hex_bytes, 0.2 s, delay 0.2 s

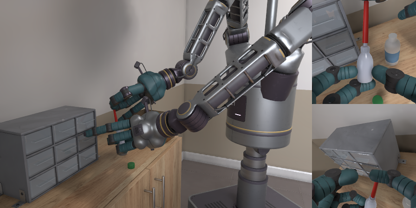R -177 209 930, -88 39 -28, -9 44 89, 22, tips 0 -27 208, 37 162 209, 0 23 210, -37 164 207. L -142 340 891, -72 44 54, 66 21 72, 27, tips 0 31 207, 37 -130 229, 0 -25 209, -37 15 217. Camera 442, 0 21 98, 100 0 0

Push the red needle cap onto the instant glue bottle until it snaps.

7D87F98087FF801800E3B8008008008008008008008008008008008008028018037FF800801E28800800800800800800800800800800800800
